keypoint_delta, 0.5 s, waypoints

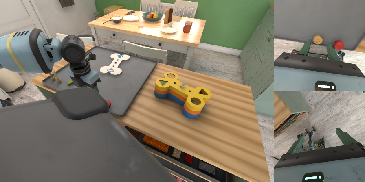R 454 234 -140, 0 100 1, 70 0 -72, 110. L -201 405 380, 1 100 0, 89 -1 -46, 53. Base. Head 46 46. Camera 464, 0 72 70, 100 0 0

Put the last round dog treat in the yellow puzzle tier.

R500500500 L496512500497501499498500500 B500500500
